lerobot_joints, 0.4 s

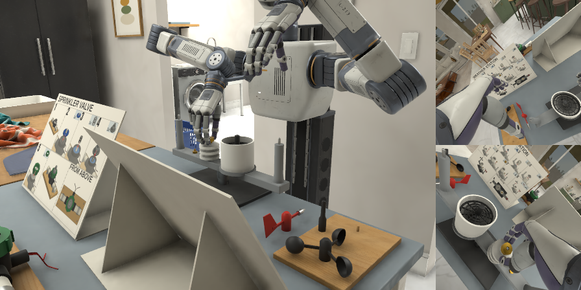R joints 109 16 -104 113 -113 69 -94, 481 59 138, -1 -1 -100, 95 33 -1, 35, tips 15 22 124, 24 71 125, 6 72 125, -10 40 63, -21 40 57. L joints 84 52 -34 110 71 -115 41, 502 291 347, 0 0 -100, -100 0 0, 96, tips 15 12 123, 21 -106 124, 4 -106 125, -13 -107 122, -28 -104 102. Torso joints 604. Camera 1124 820 417, -63 -72 -29, -74 67 -3
{"right_j1.pos": 109.5, "right_j2.pos": 15.6, "right_j3.pos": -104.0, "right_j4.pos": 112.9, "right_j5.pos": -113.5, "right_j6.pos": 69.1, "right_j7.pos": -94.1, "right_grip.pos": 36, "right_thumb_x.pos": 14.8, "right_thumb_y.pos": 22.0, "right_thumb_z.pos": 124.4, "right_index_x.pos": 24.1, "right_index_y.pos": 71.5, "right_index_z.pos": 125.4, "right_middle_x.pos": 6.1, "right_middle_y.pos": 72.3, "right_middle_z.pos": 125.4, "right_ring_x.pos": -9.5, "right_ring_y.pos": 39.8, "right_ring_z.pos": 63.0, "right_little_x.pos": -21.5, "right_little_y.pos": 39.7, "right_little_z.pos": 57.1, "left_j1.pos": 83.9, "left_j2.pos": 51.7, "left_j3.pos": -34.4, "left_j4.pos": 109.9, "left_j5.pos": 70.9, "left_j6.pos": -115.1, "left_j7.pos": 41.2, "left_grip.pos": 100, "left_thumb_x.pos": 15.0, "left_thumb_y.pos": 12.0, "left_thumb_z.pos": 123.1, "left_index_x.pos": 21.1, "left_index_y.pos": -105.7, "left_index_z.pos": 124.2, "left_middle_x.pos": 4.0, "left_middle_y.pos": -106.2, "left_middle_z.pos": 125.3, "left_ring_x.pos": -12.6, "left_ring_y.pos": -106.9, "left_ring_z.pos": 121.5, "left_little_x.pos": -28.2, "left_little_y.pos": -104.4, "left_little_z.pos": 102.2, "t1.pos": 604.5}

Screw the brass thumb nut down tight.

{"right_j1.pos": 107.6, "right_j2.pos": 23.9, "right_j3.pos": -104.6, "right_j4.pos": 109.7, "right_j5.pos": -98.4, "right_j6.pos": 45.9, "right_j7.pos": -143.2, "right_grip.pos": 26, "right_thumb_x.pos": 14.8, "right_thumb_y.pos": 26.9, "right_thumb_z.pos": 124.4, "right_index_x.pos": 24.1, "right_index_y.pos": 66.5, "right_index_z.pos": 125.4, "right_middle_x.pos": 6.1, "right_middle_y.pos": 67.3, "right_middle_z.pos": 125.4, "right_ring_x.pos": -9.5, "right_ring_y.pos": 39.8, "right_ring_z.pos": 65.0, "right_little_x.pos": -20.6, "right_little_y.pos": 38.7, "right_little_z.pos": 59.9, "left_j1.pos": 84.0, "left_j2.pos": 51.7, "left_j3.pos": -34.5, "left_j4.pos": 109.8, "left_j5.pos": 70.9, "left_j6.pos": -115.2, "left_j7.pos": 41.2, "left_grip.pos": 100, "left_thumb_x.pos": 15.0, "left_thumb_y.pos": 12.0, "left_thumb_z.pos": 123.1, "left_index_x.pos": 21.1, "left_index_y.pos": -105.7, "left_index_z.pos": 124.2, "left_middle_x.pos": 4.0, "left_middle_y.pos": -106.2, "left_middle_z.pos": 125.3, "left_ring_x.pos": -12.6, "left_ring_y.pos": -106.9, "left_ring_z.pos": 121.5, "left_little_x.pos": -28.2, "left_little_y.pos": -104.4, "left_little_z.pos": 102.2, "t1.pos": 604.2}
